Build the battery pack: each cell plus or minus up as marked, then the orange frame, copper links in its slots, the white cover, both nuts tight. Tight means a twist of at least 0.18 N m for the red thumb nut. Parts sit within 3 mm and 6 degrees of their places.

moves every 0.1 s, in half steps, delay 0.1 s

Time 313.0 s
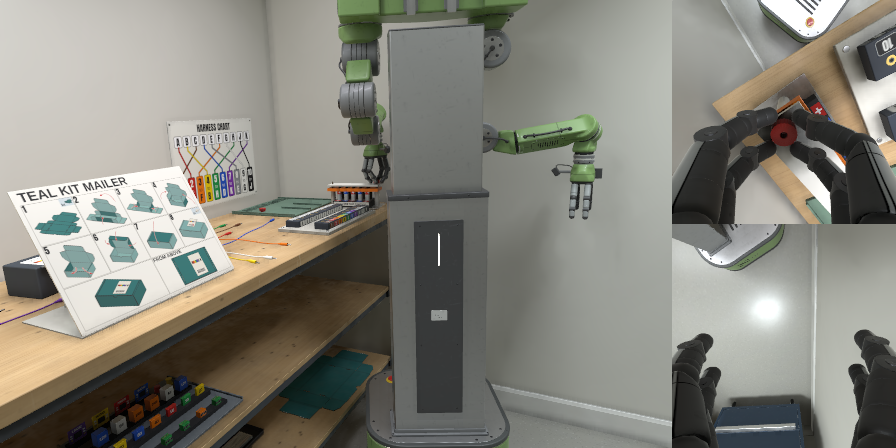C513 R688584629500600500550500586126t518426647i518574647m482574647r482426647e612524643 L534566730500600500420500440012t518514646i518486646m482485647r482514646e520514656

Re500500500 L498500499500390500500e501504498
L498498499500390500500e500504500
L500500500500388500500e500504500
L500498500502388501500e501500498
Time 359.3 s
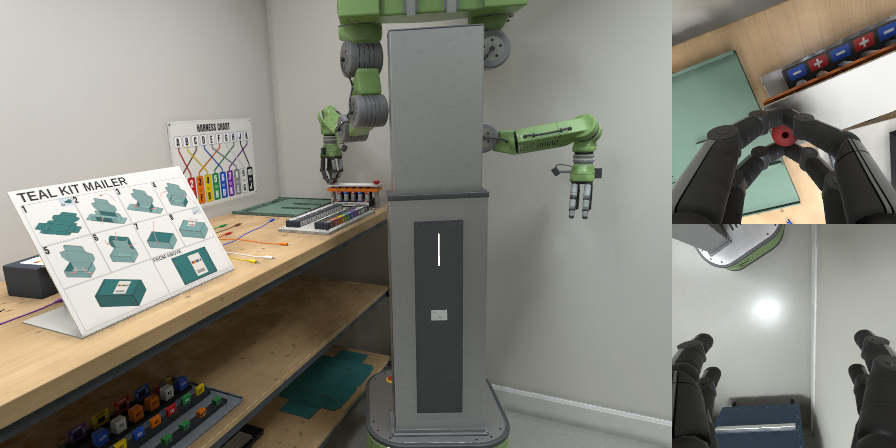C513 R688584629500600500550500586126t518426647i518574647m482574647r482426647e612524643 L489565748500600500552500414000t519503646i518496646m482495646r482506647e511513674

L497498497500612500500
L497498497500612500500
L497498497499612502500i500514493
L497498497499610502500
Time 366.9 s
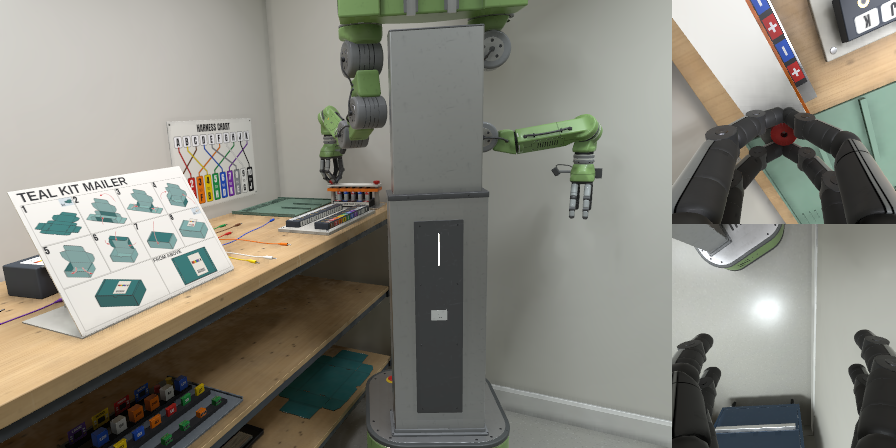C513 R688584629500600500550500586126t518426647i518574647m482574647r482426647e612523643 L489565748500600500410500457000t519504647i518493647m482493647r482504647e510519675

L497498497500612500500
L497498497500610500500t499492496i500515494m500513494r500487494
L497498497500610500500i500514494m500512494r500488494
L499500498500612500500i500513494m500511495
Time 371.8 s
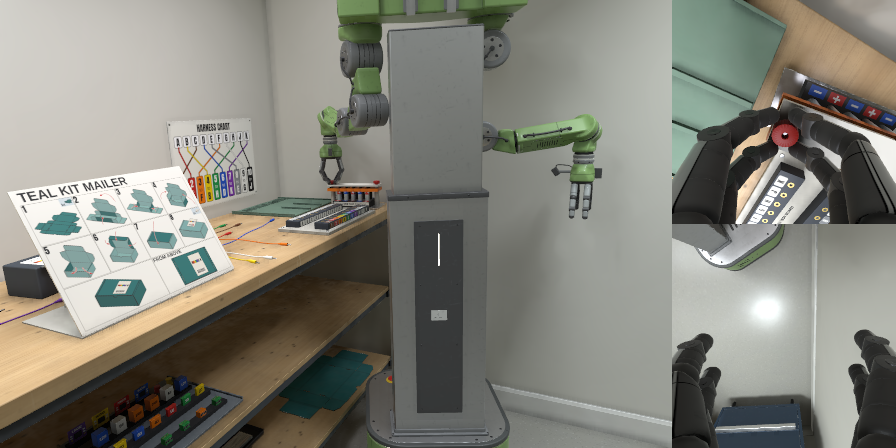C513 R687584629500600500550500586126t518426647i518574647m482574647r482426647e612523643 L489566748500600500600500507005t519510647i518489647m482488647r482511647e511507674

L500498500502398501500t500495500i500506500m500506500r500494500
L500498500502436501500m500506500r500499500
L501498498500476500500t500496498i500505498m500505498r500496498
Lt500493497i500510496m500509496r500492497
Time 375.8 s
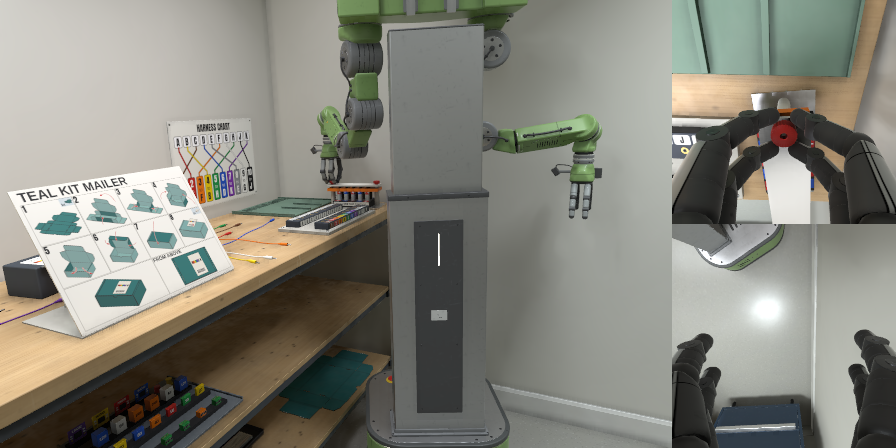C513 R687584629500600500550500586126t518426647i518574647m482574647r482426647e612523643 L489566748500600500545500589011t518514646i518487647m482487647r482514646e510527677

Lm500499500
hold
hold
L501500498500494500500
L501500498500456500500
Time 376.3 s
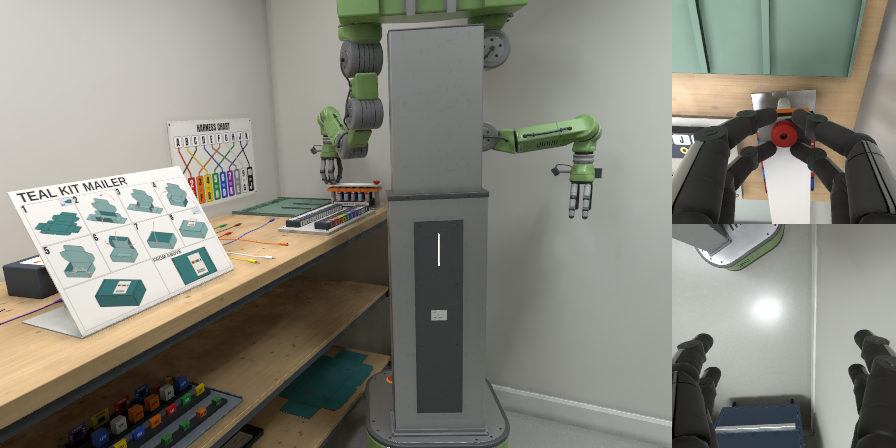C513 R688584629500600500550500586126t518426647i518574647m482574647r482426647e612523643 L489566748500600500543500590012t518514646i518486647m482485647r482514646e510527677

L501498498500414500500
L501498498500394500500
L499500496500392500500e502490494
Re500506500 L499500496500392500500
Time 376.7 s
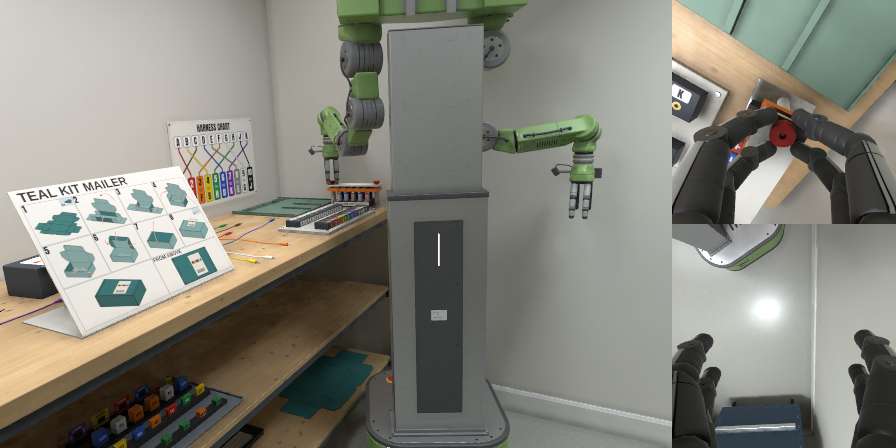C513 R687584629500600500550500586126t518426647i518574647m482574647r482426647e612523643 L489566748500600500483500599012t518514646i518486647m482485647r482514646e510524677

L501498498500392500500
L500498500500392500500
L501498498500392500500
L499498498500392500500e501492496
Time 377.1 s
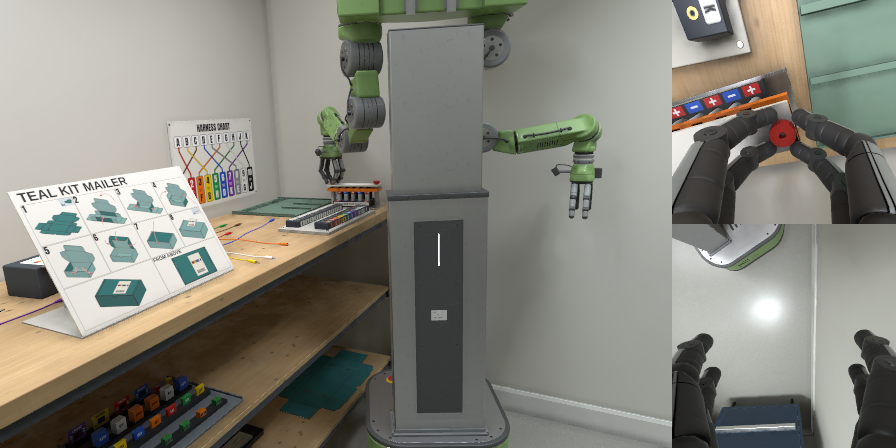C513 R688584629500600500550500586126t518426647i518574647m482574647r482426647e612524643 L489566748500600500417500556012t518514646i518486647m482485647r482514646e510521676

L501500498500392500500
L501498498500392500500
L501498498500392500500
L499498498500390500500
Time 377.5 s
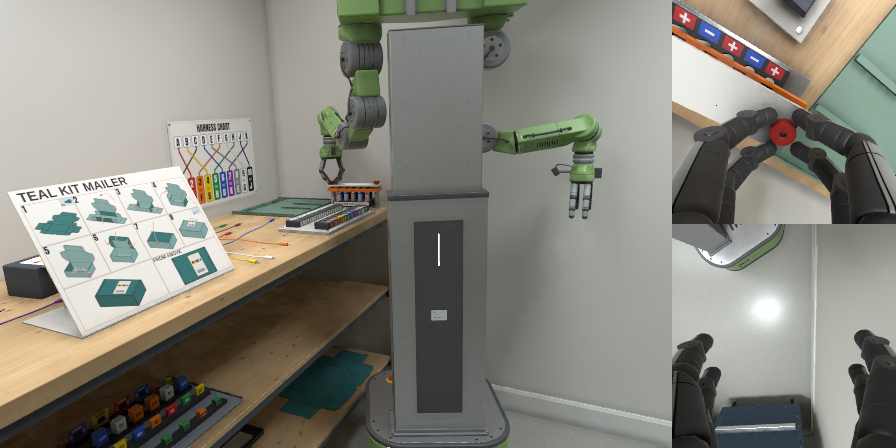C513 R688584629500600500550500586126t518426647i518574647m482574647r482426647e612524643 L489566748500600500405500468012t518514646i518486647m482485647r482514646e510517675

L499498498502392501500
L501500498502392501500
L501500498500392500500
L501498498500392500500
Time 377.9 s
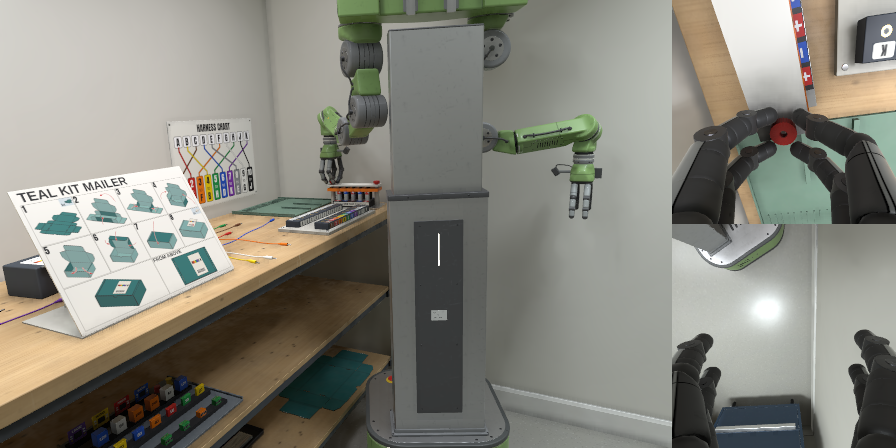C513 R688584629500600500550500586126t518426647i518574647m482574647r482426647e612524643 L489566748500600500450500414012t518514646i518486647m482485647r482514646e511515674

L501498498500392500500e501488498
L501498498500392500500
L499498498502392501500
L499500498502392501500
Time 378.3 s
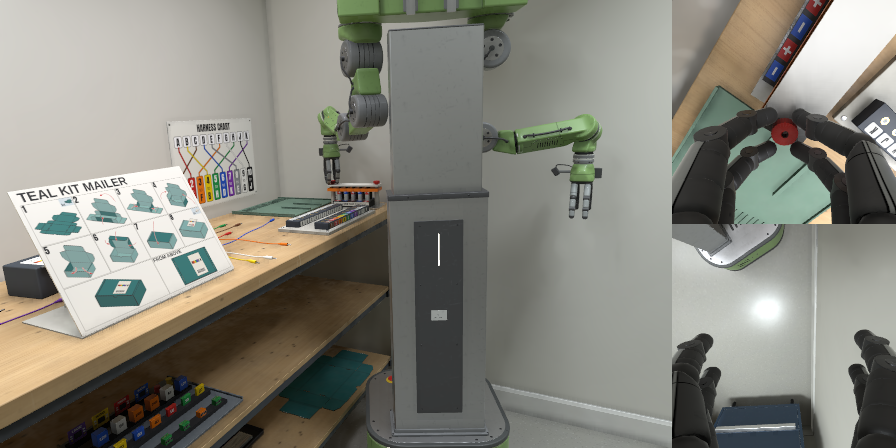C513 R688584629500600500550500586126t518426647i518574647m482574647r482426647e612524643 L489566748500600500528500404012t518514646i518486647m482485647r482514646e511511674

L501498498502390499500
L501498498501390498500
L501498498500392500500t500498500i500503500m500503500r500497500e500490500
L501498498500392500500t500496500i500505500m500505500r500495500e500500500
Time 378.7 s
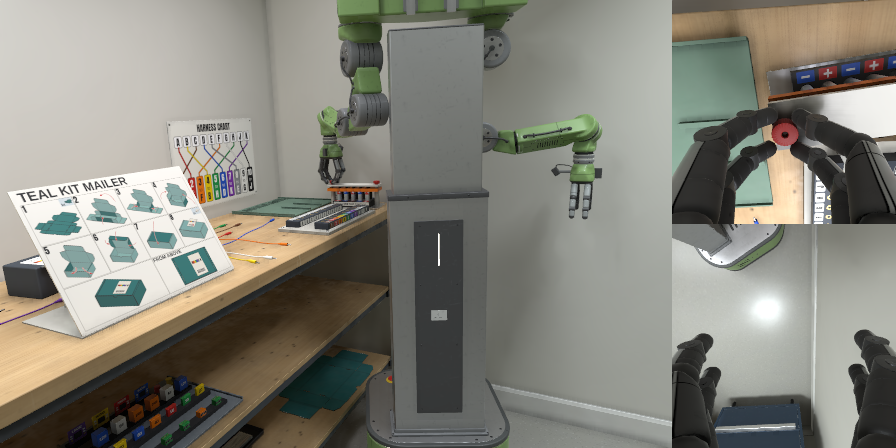C513 R688584629500600500550500586126t518426647i518574647m482574647r482426647e612524643 L489566748500600500589500455012t518514646i518486647m482485647r482514646e511507674

L499498498500392500500i500505500m500505500
Re500498500 L498498499500392500500t500496500i500505500m500505500r500495500e500504500
L501500498500400500500t500496500i500505500m500505500r500495500
L501500498502438501500t500496500i500505500m500505500r500495500
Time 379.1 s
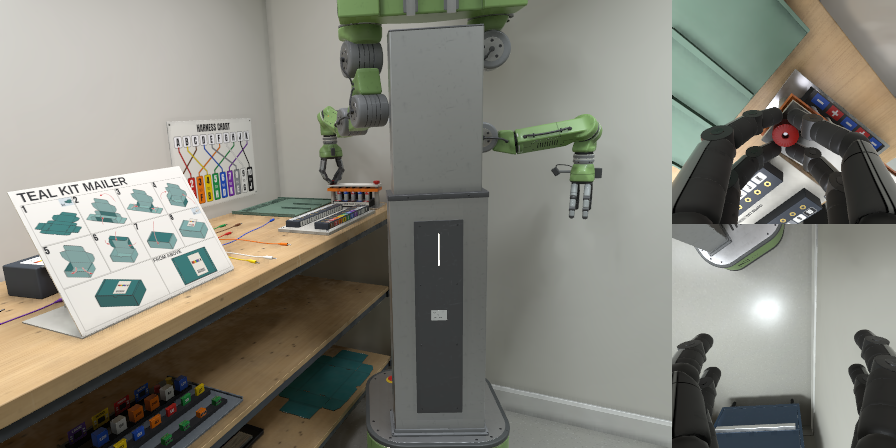C513 R687584629500600500550500586126t518426647i518574647m482574647r482426647e612524643 L489566748500600500594500533002t518510646i518491647m482491647r482509646e511507674

L500498500502476501500t500495500m500504500r500496500
L498498499500496500500t500498499i500503498m500503498r500498499
Lt500495497i500508495m500509495r500493496
L498500499500508500500t500491496i500513494m500514494r500488495
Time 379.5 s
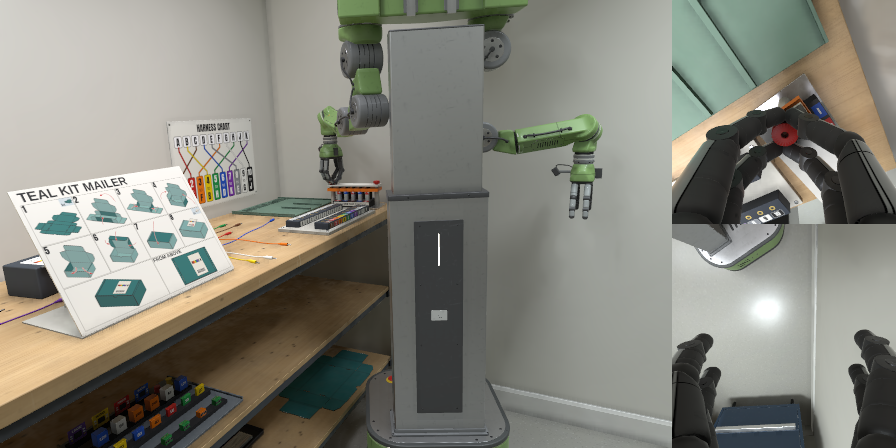C513 R688584629500600500550500586126t518426647i518574647m482574647r482426647e612524643 L489566748500600500586500550000t518508647i518494646m482493647r482506646e511506674

L500498500500546500500m500513495r500488495
L500498500500588500500i500513495m500514495r500487495
L499500498500608500500t500491496i500515494m500514493r500485493
L499500498500610500500t500490495i500516492m500516492r500483492
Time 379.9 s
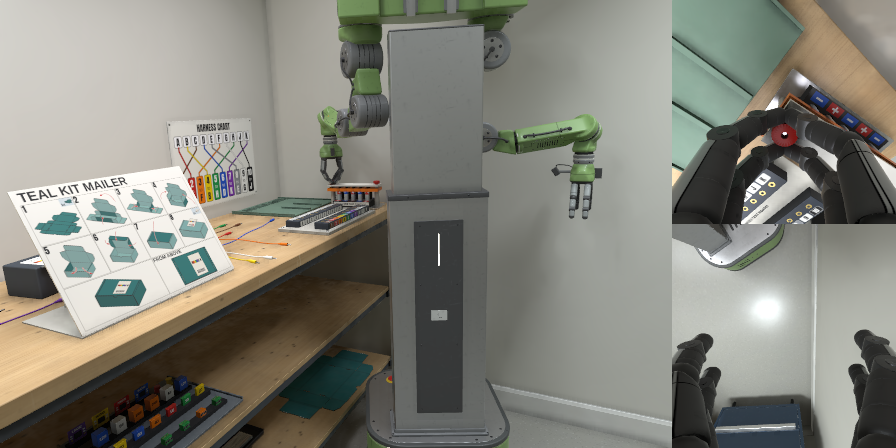C513 R688584629500600500550500586126t518426647i518574647m482574647r482426647e612524643 L489566748500600500600500509000t518506647i518495646m482495647r482506647e511507674

L500500500500612500500m500513493
L501498498500612500500t500491496
L499498498500612500500
L499498498500612500500
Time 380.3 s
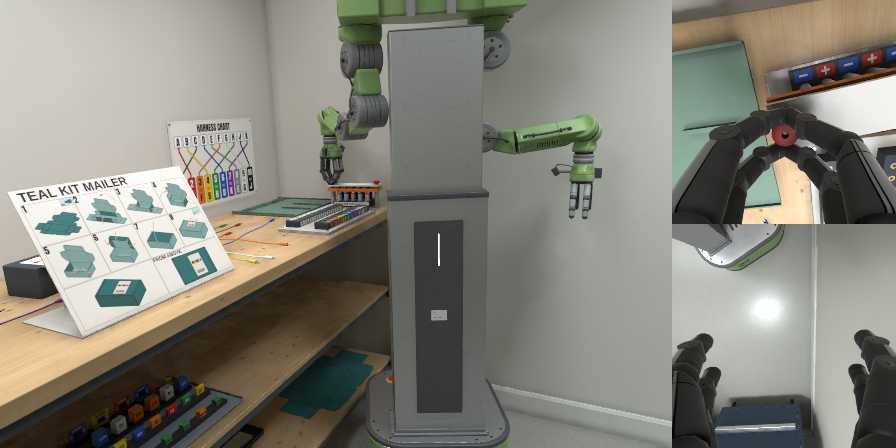C513 R688584629500600500550500586126t518426647i518574647m482574647r482426647e612524643 L489566748500600500566500424000t519505646i518497646m482497646r482505646e511511674

L499498498500610500500
L499498498500612500500i500514493m500514493
L499498498500610500500
L499498498500612500500
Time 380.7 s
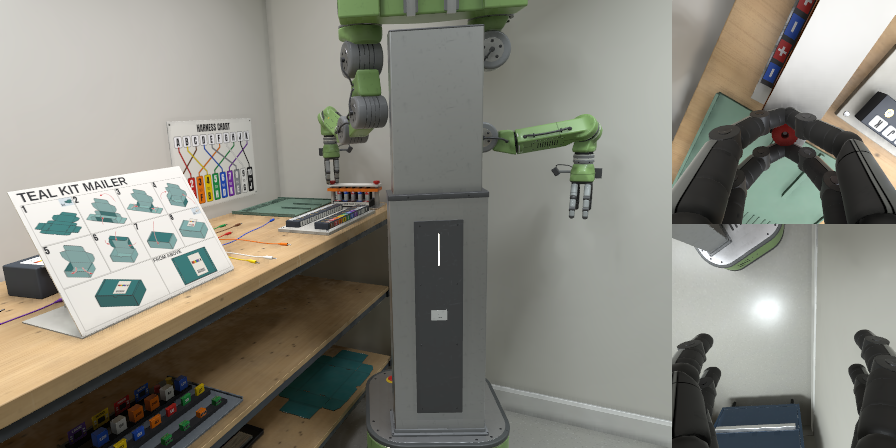C513 R688584629500600500550500586126t518426647i518574647m482574647r482426647e612524643 L489566748500600500499500400000t519505646i518497646m482497646r482505647e511514675

L499498498500612500500
L497500497500612500500
L497498497500612500500
L497498497500610500500
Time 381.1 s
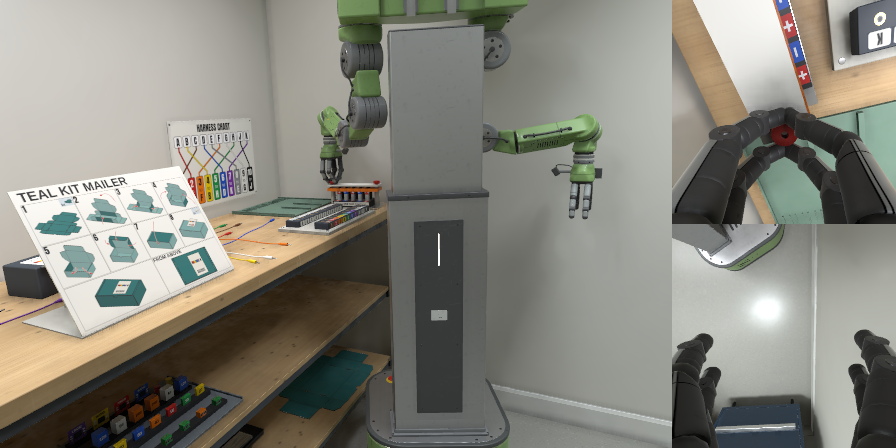C513 R688584629500600500550500586126t518426647i518574647m482574647r482426647e612524643 L489566748500600500425500434000t519504646i518496646m482497646r482504646e511517675

L499498498500612500500
L499498498499612502500
L498498499499610502500
L499498498500610500500
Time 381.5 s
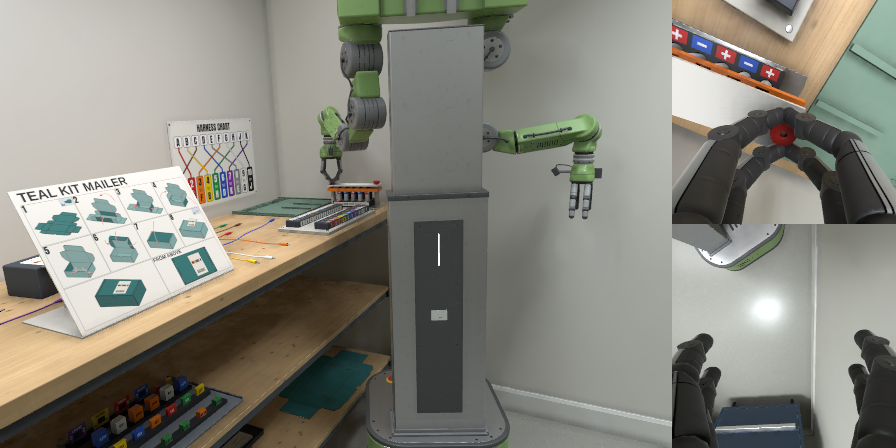C513 R688584629500600500550500586126t518426647i518574647m482574647r482426647e612524643 L489566748500600500401500512000t519504646i518495647m482497646r482505647e510520675

L499500498500612500500
L499500498500612500500t499494497i500513494m500509495r500488494
L499500496500610500500t499494497i500513494m500511495r500485493
L499498498500612500500t500493497i500515493m500512494r500483492
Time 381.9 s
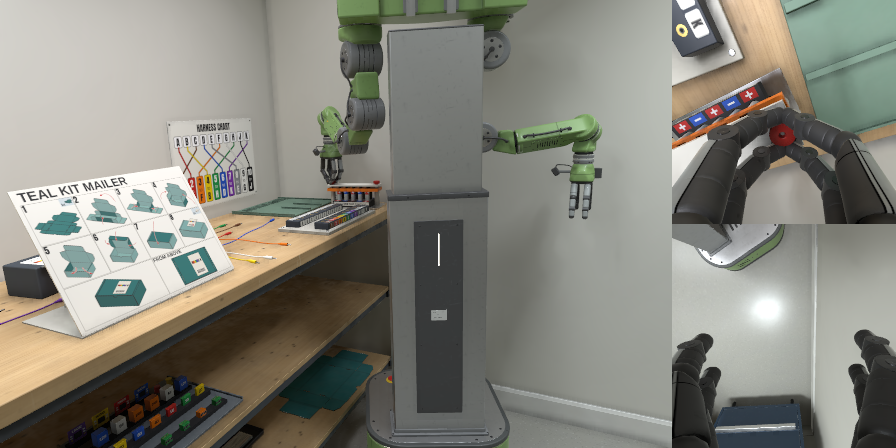C513 R688584629500600500550500586126t518426647i518574647m482574647r482426647e612524643 L489566748500600500451500587000t519504646i518494647m482499645r482507647e510524676

L499498496500612500500t500492495i500517491m500512494r500482491
L499498496500612500500t500493496i500516492
L497500497500610500500
L497500497500604500500t499494497i500515493m500508496r500483492
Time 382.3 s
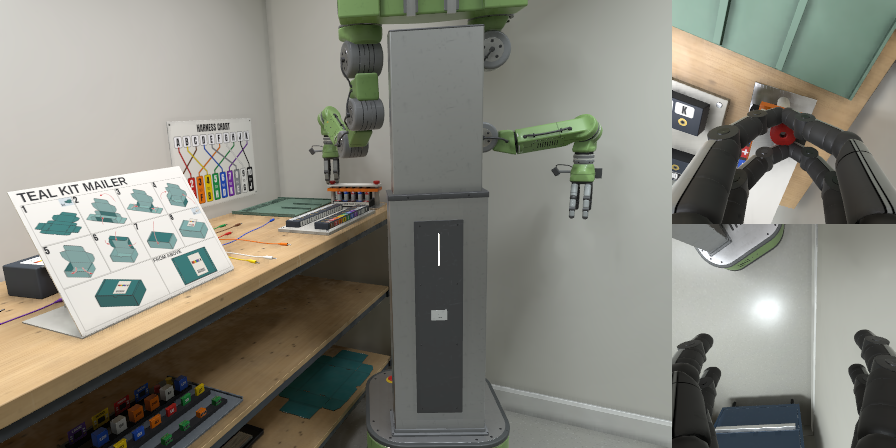C513 R688584629500600500550500586126t518426647i518574647m482574647r482426647e612524643 L489566748500600500521500598000t519503645i518495647m482501644r482508648e510526677

L497498497500566500500t499493497i500516492m500509495r500481491
Lm500509495r500479490
L497500497500504500500i500518491
hold
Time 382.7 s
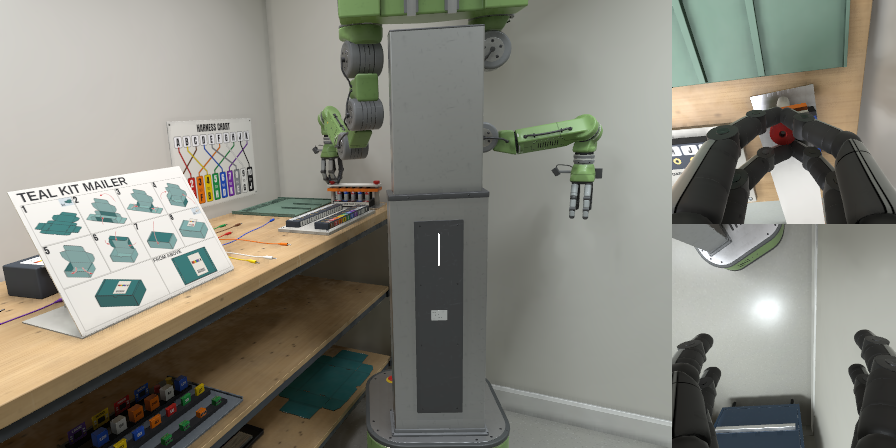C513 R688584629500600500550500586126t518426647i518574647m482574647r482426647e612524643 L490566748500600500557500582000t519502645i518493648m482502644r482511649e510527678

L496500499500492500500m500508496
L496500499500456500500t499500499i500511494m500500499r500486493
L497502497500416500500t499512501i500495498m500486502r500501497
L497502497500396500500t500519501i500484499m500477503r500512498
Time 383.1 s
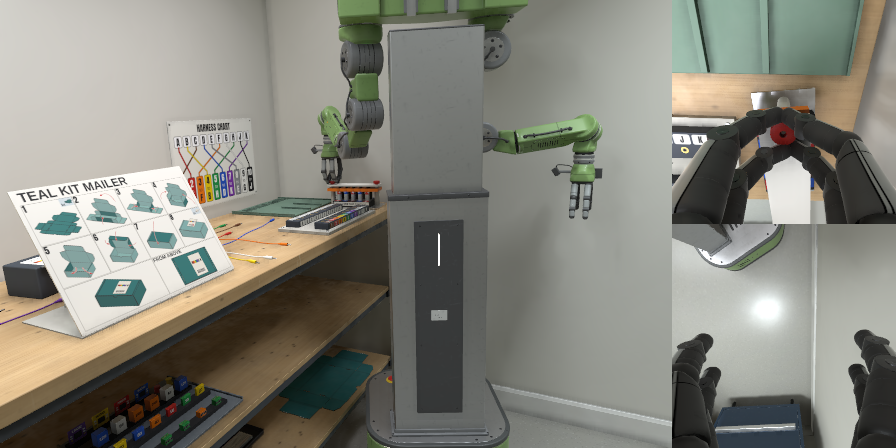C513 R688584629500600500550500586126t518426647i518574647m482574647r482426647e612524643 L489566748500600500538500593000t519505645i518493648m482499644r482510648e510527678

L497500497500392500500t500518502i500483500m500477503r500514499
L498498499500392500500i500486500m500481501
L501498498500394500500t500504500m500492500r500506500
L501498498502394501500m500498500
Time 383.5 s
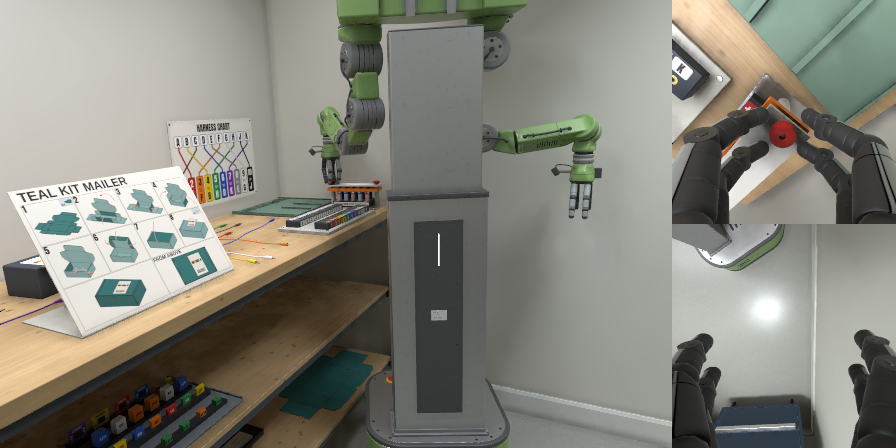C513 R687584629500600500550500586126t518426647i518574647m482574647r482426647e612524643 L489566748500600500451500587031t518524647i518477646m482475646r482523647e510522676

L502498499502402501500i500499500m500501500
L505500503500438500500
L509500513
L512500518
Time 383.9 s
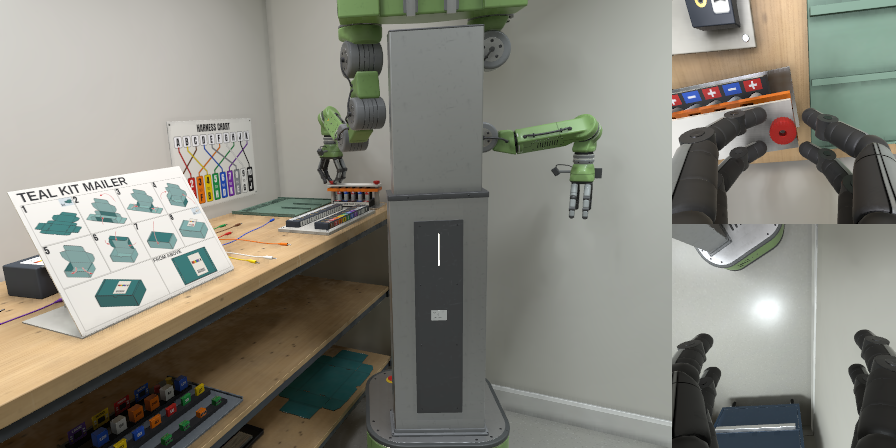C513 R688584629500600500550500586126t518426647i518574647m482574647r482426647e612524643 L490566749500600500416500555032t518524647i518476646m482475646r482524647e510520676

L512500516
L508500508
hold
hold
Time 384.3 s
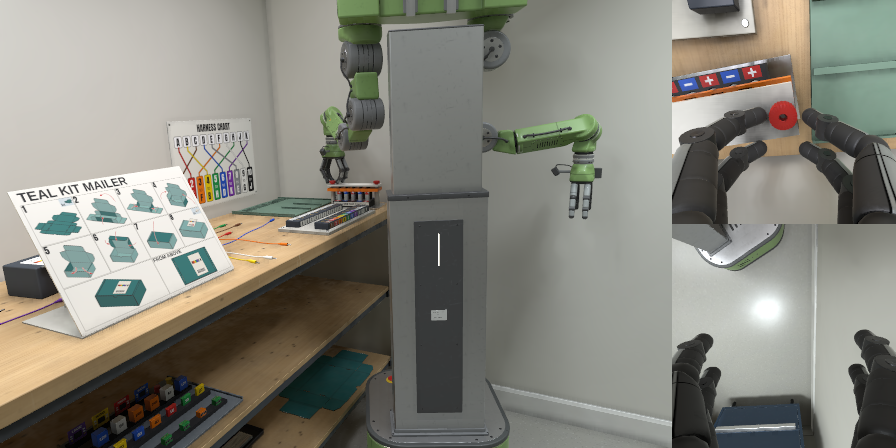C513 R688584629500600500550500586126t518426647i518574647m482574647r482426647e612524643 L492566752500600500416500555032t518524647i518476646m482475646r482524647e511519679

Lt500497500i500502500m500502500r500497500
Lt500495500i500504500m500505500r500495500
Li500504500
Lt500495500i500504500m500505500r500495500
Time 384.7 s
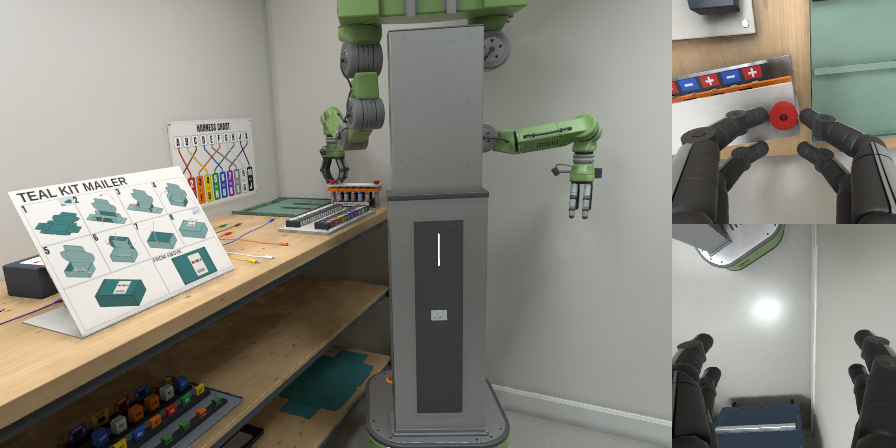C513 R688584629500600500550500586126t518426647i518574647m482574647r482426647e612524643 L492566752500600500416500555025t518520647i518479646m482479646r482520647e511520679

Lt500495500i500504500m500505500r500495500
Lt500499500i500499500m500505500r500495500
Lt500501500i500499500m500505500r500495500
Lm500505500r500495500
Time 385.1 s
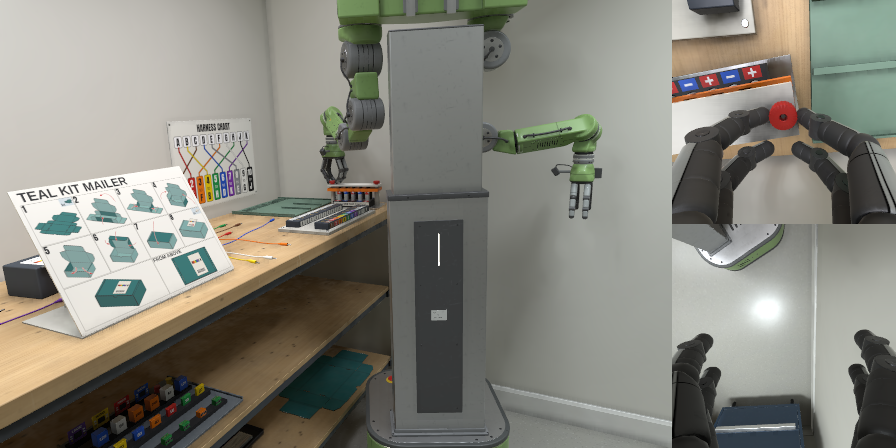C513 R688584629500600500550500586126t518426647i518574647m482574647r482426647e612524643 L492566752500600500417500555023t518518647i518479647m482484647r482515647e511520679

Lm500505500r500495500
Lm500505500r500495500
Lm500505500r500495500
Lm500505500r500495500
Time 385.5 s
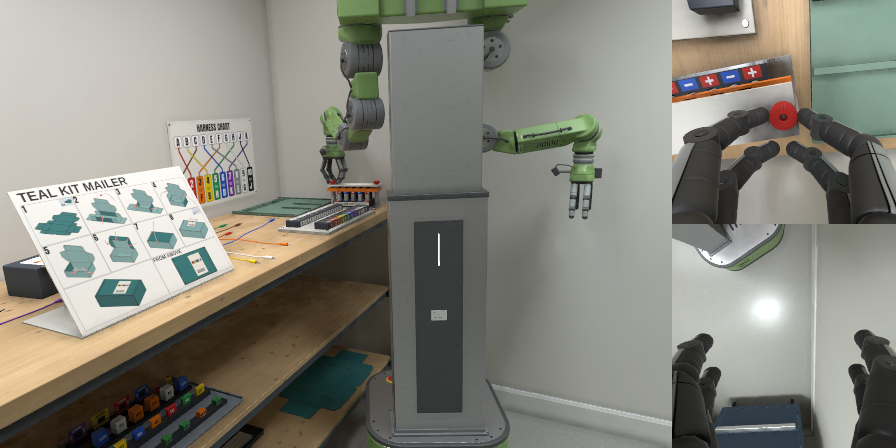C513 R688584629500600500550500586126t518426647i518574647m482574647r482426647e612524643 L492566752500600500417500555025t518519647i518479647m482489647r482510647e511520679

Lm500505500r500495500
Lt500498499i500502499m500501499r500498499
Lt500486495i500519493m500517491r500482491
Lt500474488i500535483m500532479r500468478
L501498498500502500500t500468482i500543474m500540469r500460468
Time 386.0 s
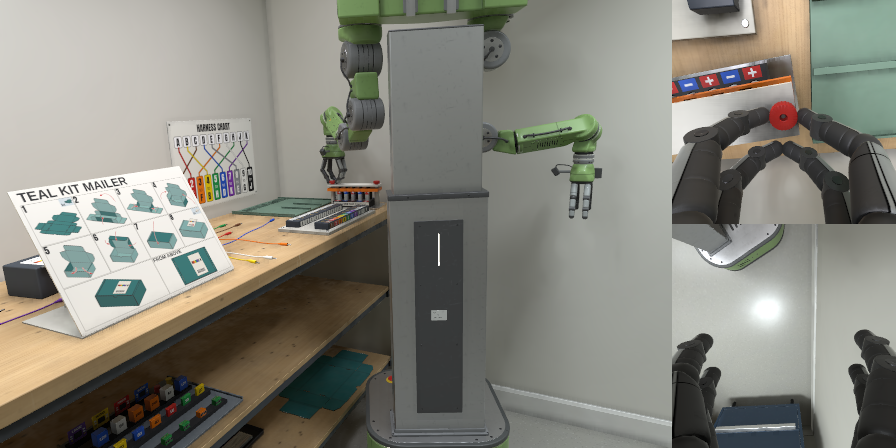C513 R688584629500600500550500586126t518426647i518574647m482574647r482426647e612524643 L492566752500600500417500555021t518518646i518480646m482493646r482505646e511520679

L501498496500514500500
L503498495500528500500
L503496495500534500500
L504496493500536500500
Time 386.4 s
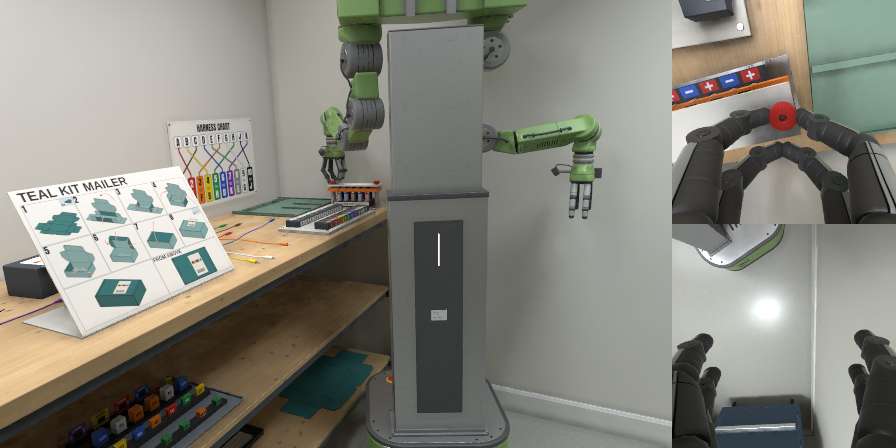C513 R687584629500600500550500586126t518426647i518574647m482574647r482426647e612524643 L492566751500600500423500563018t519516646i518481645m482495645r482504645e511520678

L504496493500536500500
L504498493500536500500
L502498492500536500500
L502496492500536500500
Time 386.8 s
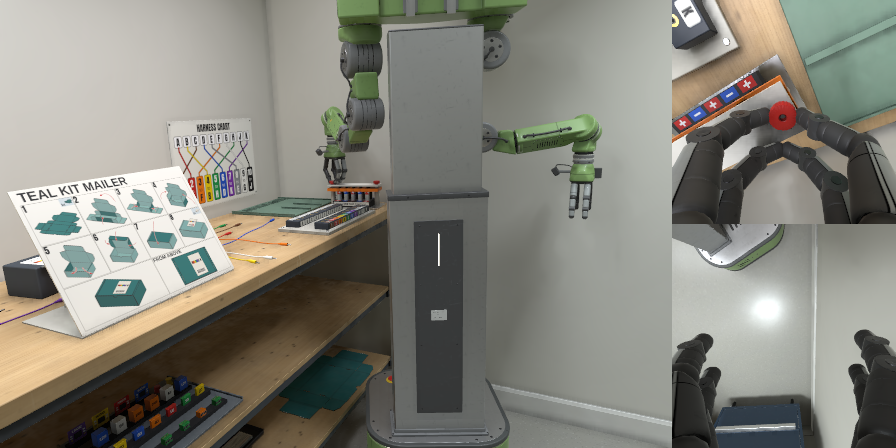C513 R687584629500600500550500586126t518426647i518574647m482574647r482426647e612524643 L493566751500600500442500581018t519516646i518481646m482495645r482504645e511521678

L502496492500536500500
L500498492500534500500
L500498494499522502500
hold
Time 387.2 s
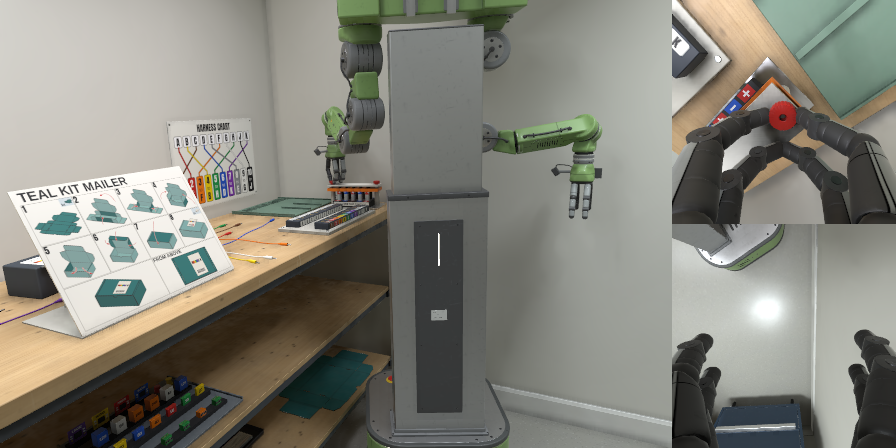C513 R688584629500600500550500586126t518426647i518574647m482574647r482426647e612524643 L494566750500600500465500594018t520516646i518481646m482495645r482504645e511522677

hold
L500496494500514500500
L500496492500526500500
L500498494500520500500
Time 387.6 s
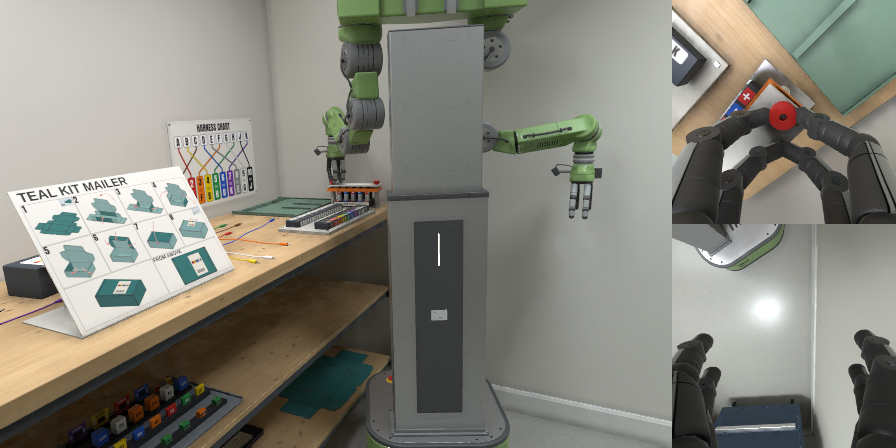C513 R688584629500600500550500586126t518426647i518574647m482574647r482426647e612524643 L494566749500600500471500596018t520516646i518482646m482495645r482504645e512523677

hold
Lt498470483i501542474
Li501542474
L497496495500504500500i502542474
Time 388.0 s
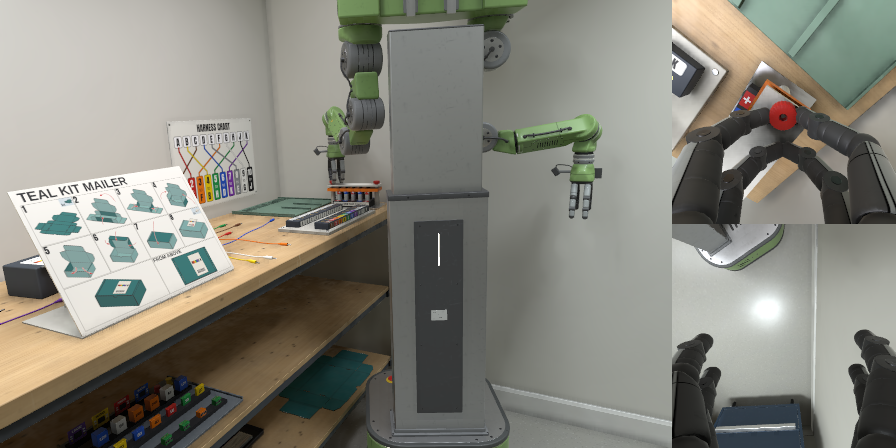C513 R688584629500600500550500586126t518426647i518574647m482574647r482426647e612524643 L494566749500600500479500598018t520516646i518481645m482495645r482504645e512523676

L498496493500514500500i502542474
L498498493500524500500i502542474
L503498495500518500500i502541475
L505496495500508500500i502541475
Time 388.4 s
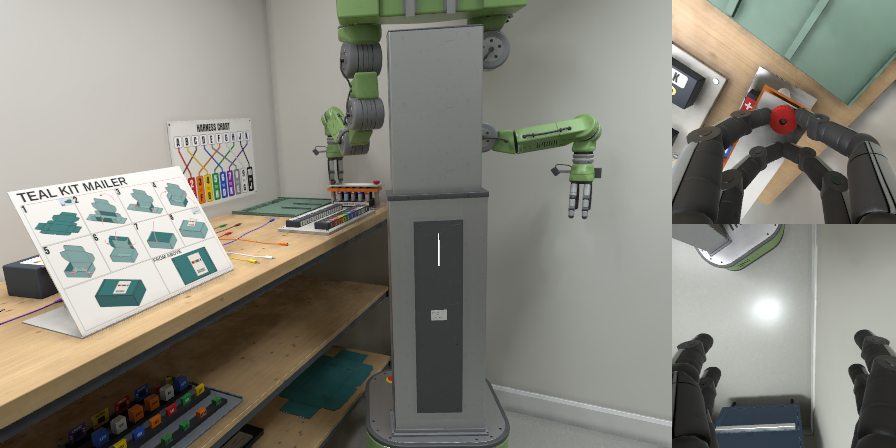C513 R687584629500600500550500586126t518426647i518574647m482574647r482426647e612524643 L493566748500600500490500600017t519516646i518482645m482495645r482504645e511523676

Li502541475
Li502540475
Lt499476488i502532483m500531480r500469479
L505498497t500492497i501512496m500512495r500488495
Lt500501500i500500501m500499500r500501500
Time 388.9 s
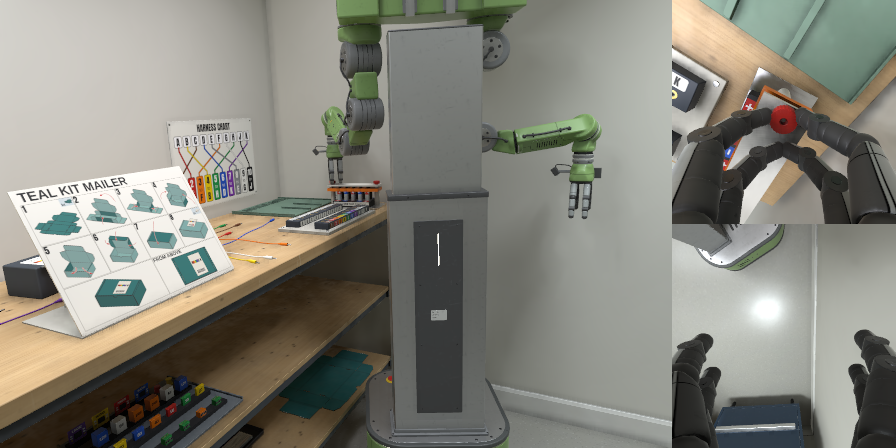C513 R687584629500600500550500586126t518426647i518574647m482574647r482426647e612524643 L493566748500600500492500600017t519516646i518482645m482495645r482504645e511524676

Lt500501500i500499500
Lt500501499i500499499m500499499r500501499
Lt500501499i500498499m500499499r500501499
Lt499504500i500494500m500493500r500507500
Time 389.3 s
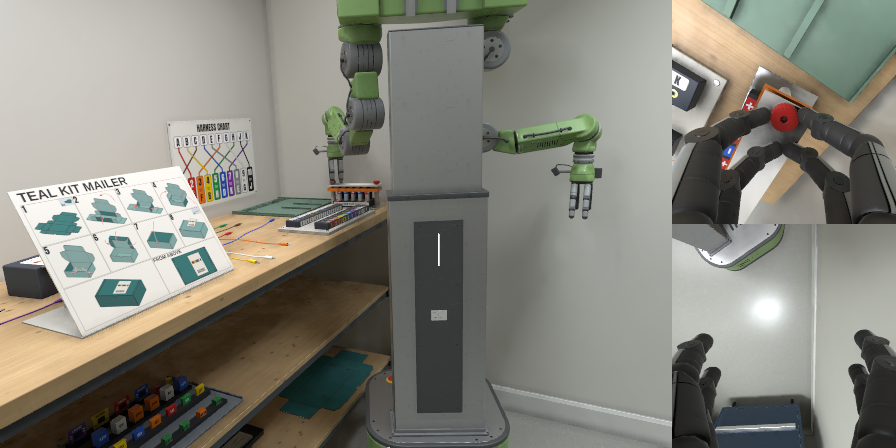C513 R687584629500600500550500586126t518426647i518574647m482574647r482426647e612524643 L494566748500600500492500600024t519520646i518480646m482492645r482507646e512524676

Lt499508501i500491501m500486501r500515501
L501498498m500486501r500516501
Lt500503500i500497501
L501498498500496500500t500498500i500501500m500495500
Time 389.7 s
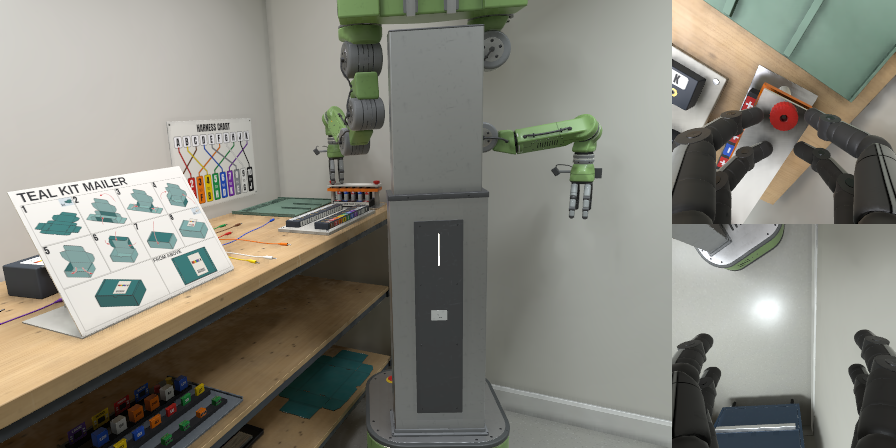C513 R688584629500600500550500586126t518426647i518574647m482574647r482426647e612524643 L494566748500600500492500600038t519527647i518472646m482480646r482520646e512524676

L500498500500484500500i500504500
L499498504500470500500
L497498505502464501500
L497498503502466501500
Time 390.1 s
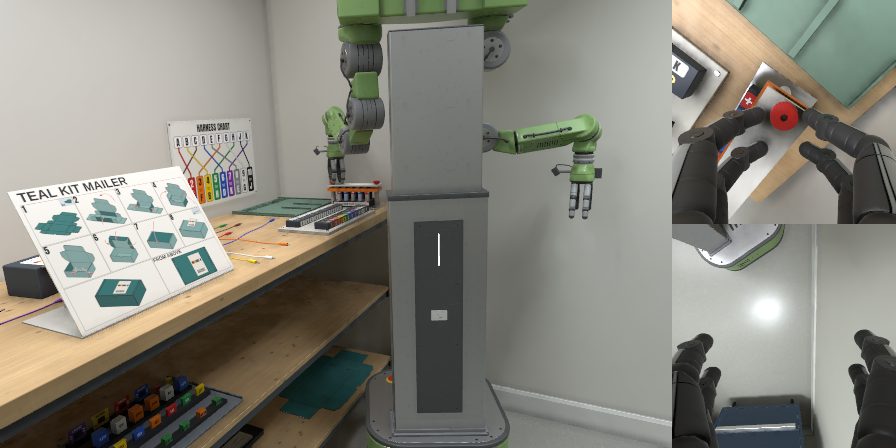C513 R688584629500600500550500586126t518426647i518574647m482574647r482426647e612524643 L494566749500600500474500596032t519524647i518476646m482477646r482524647e511522677

L500498500500478500500
L500498500
hold
hold
Lt500497500i500502500m500502500r500497500
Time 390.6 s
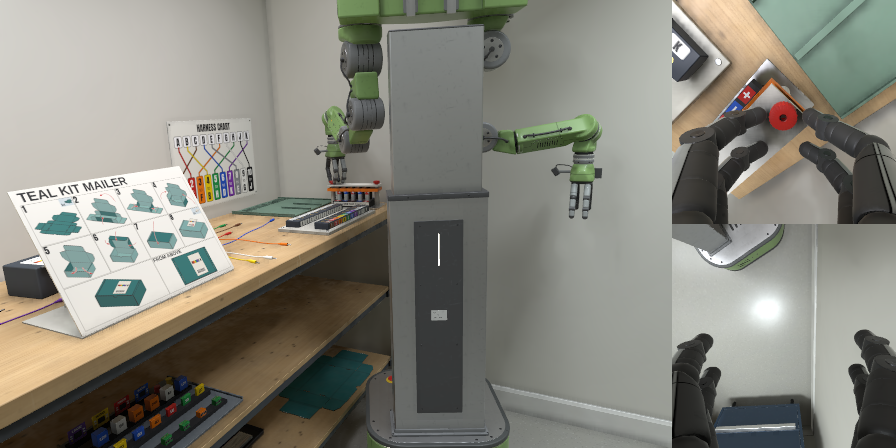C513 R688584629500600500550500586126t518426647i518574647m482574647r482426647e612524643 L493566750500600500464500593032t519524647i518476646m482477646r482524647e511522677

Lt500495500i500505500m500504500r500495500
Lt500495500
Lt500495500i500505500m500504500r500495500
Lt500495500i500499500m500504500r500495500
Lt500497500i500499500m500504500r500495500
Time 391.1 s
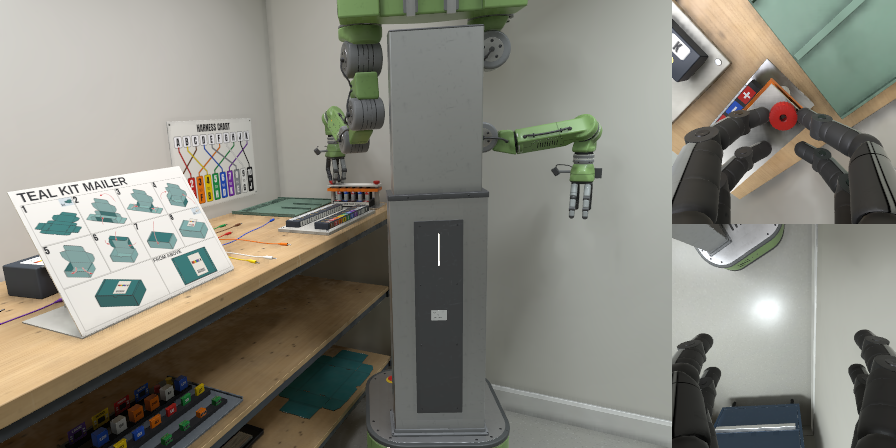C513 R688584629500600500550500586126t518426647i518574647m482574647r482426647e612524643 L493566749500600500464500593023t519518647i518479647m482481646r482518647e511522677

Lt500500499m500504501r500495500
Lm500504500r500495500
Lm500504500r500495500
Lm500505500r500495500
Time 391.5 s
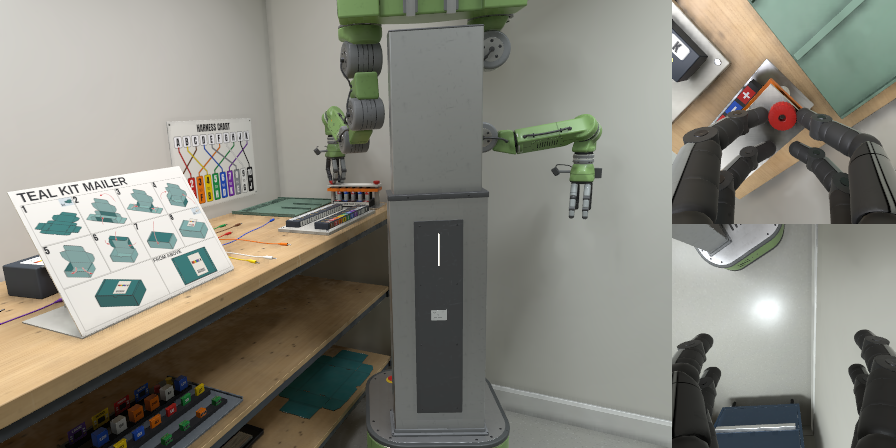C513 R687584629500600500550500586126t518426647i518574647m482574647r482426647e612524643 L493566750500600500465500593024t519518646i518478647m482486647r482512647e511522677

Lt500501500m500505500r500495500
Lm500505500r500495500
Lm500505500r500495500
Lm500505500
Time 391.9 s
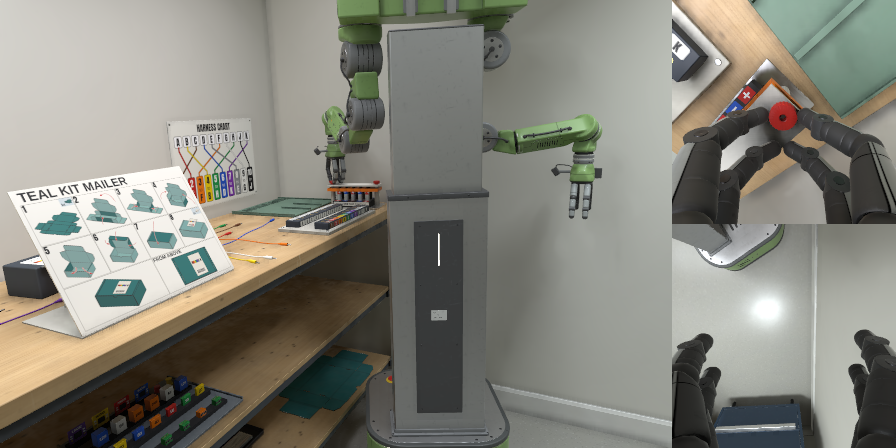C513 R688584629500600500550500586126t518426647i518574647m482574647r482426647e612524643 L493566750500600500465500593025t519519646i518478647m482491647r482507647e511522677

Lt500499500i500502499m500501499r500498499
Lt500487496i500520493m500518491r500482490
Lt500498500i500503500m500504499r500498499
Lt500497499i500506498m500507497r500493497
Lt500485493i500523490m500523487r500477487
Lt500473486i500538478m500537473r500463472
L501498498500502500500t500470483i500542474m500540468r500459467
L501498496500512500500m500540469
L502498494500524500500r500460468
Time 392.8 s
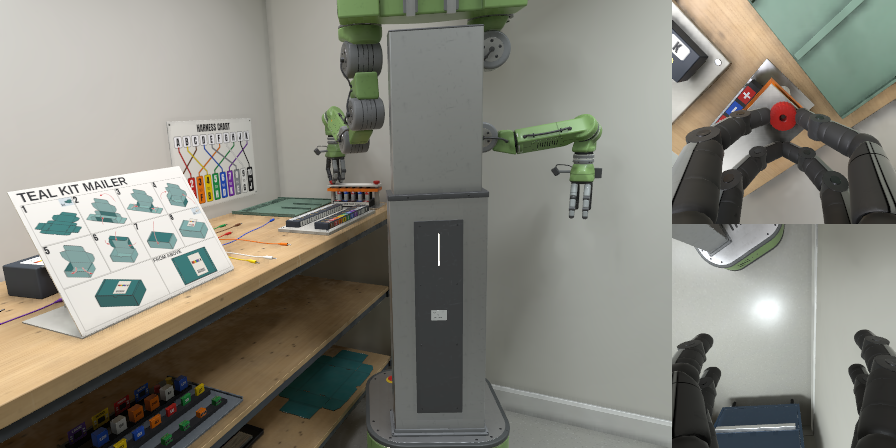C513 R687584629500600500550500586126t518426647i518574647m482574647r482426647e612524643 L494566749500600500466500594018t519516645i518482645m482494645r482503645e511522677

L500498492500530500500
L500498492500530500500
L500498494500518500500
hold
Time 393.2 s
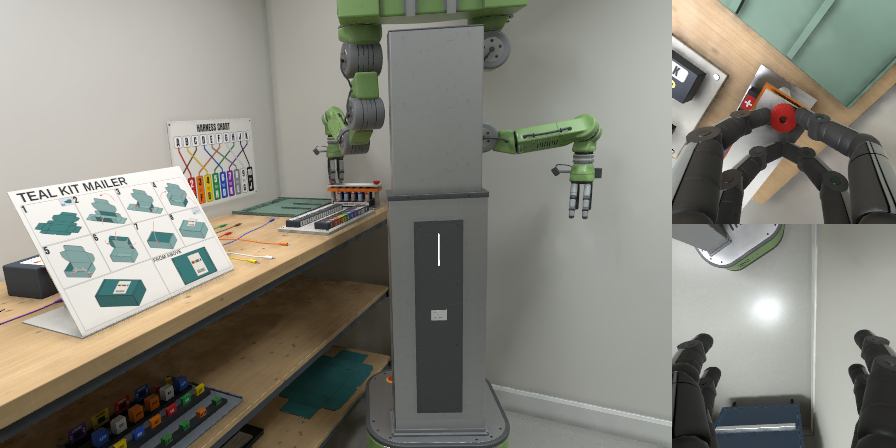C513 R687584629500600500550500586126t518426647i518574647m482574647r482426647e612524643 L493566748500600500486500599018t520516645i518482645m482494645r482503645e511523676

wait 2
Lt499485494i500523491m500523488r500477487
Lt500499500i500501500m500501500r500499500
Lt500501500i500499500m500499500r500501500
Lt500501500i500499500r500501500
Lt500501499i500499499m500499499r500501499
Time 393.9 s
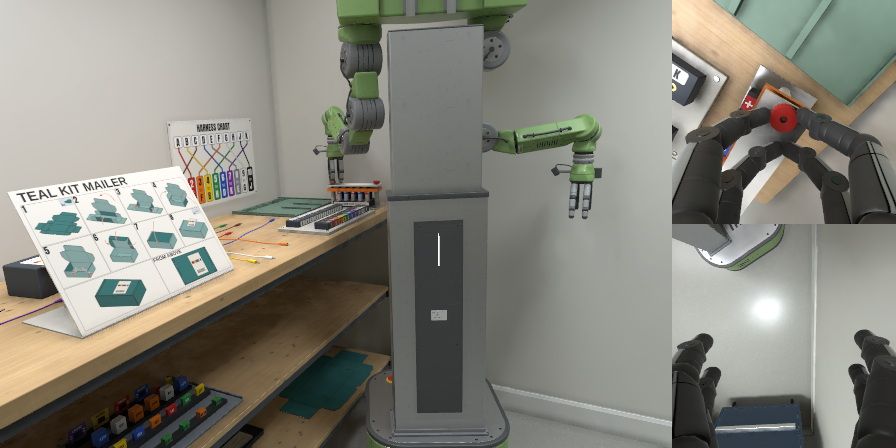C513 R687584629500600500550500586126t518426647i518574647m482574647r482426647e612524643 L493566748500600500486500599021t520518646i518480646m482492646r482505647e512523676

Lt500502499i500498499m500498499r500502499
Lt499508500i500492500m500489500r500511500
Lt499510501i500491501m500486501r500517501
L501498498t499506501i500494501m500487501r500515501
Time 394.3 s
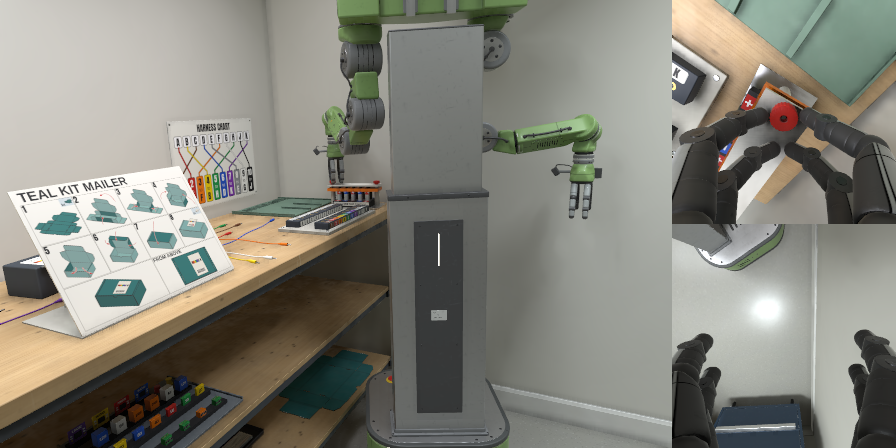C513 R688584629500600500550500586126t518426647i518574647m482574647r482426647e612524643 L494566748500600500486500599031t519523646i518476646m482487646r482511646e512523676

Lt500500501i500499501
L501494498t500497500i500503500r500504500
L501486498t500497500i500504500
L497472495t500502500i500499500m500496500r500505500
